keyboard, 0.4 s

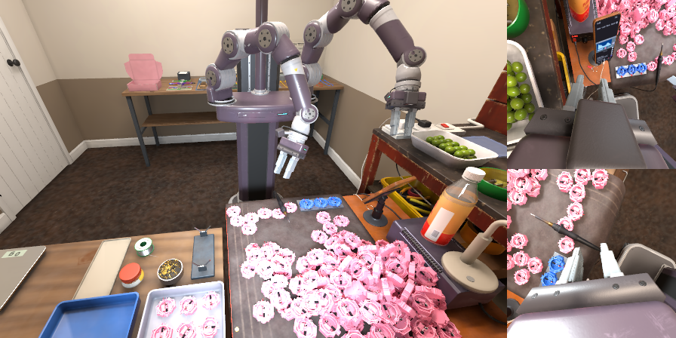R 107 460 687, -35 87 -34, -68 1 73, 34. L 470 291 670, -10 87 -49, -98 -1 19, 30. Base. Camera 1303, 0 54 84, 100 0 0

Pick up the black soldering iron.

R> a2 f6 s11 k6 q13 j5
